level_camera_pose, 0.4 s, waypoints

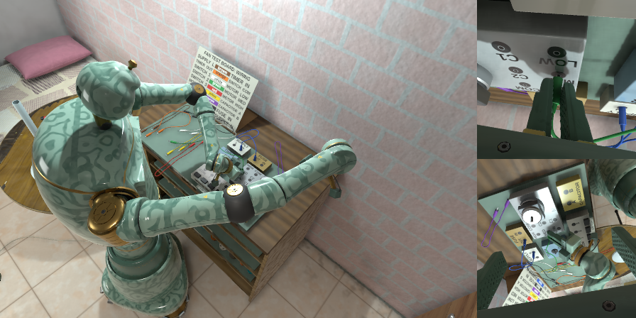R 246 769 557, -27 92 28, -73 0 -68, 110. L 87 1070 808, 54 75 38, -57 -1 82, 10. Base. Camera 1948, 6 77 63, 100 -7 0
R562692389473592528427500432110 L522767452554575538443499582010 B500500500

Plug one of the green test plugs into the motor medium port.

L522770452553576538443499582000
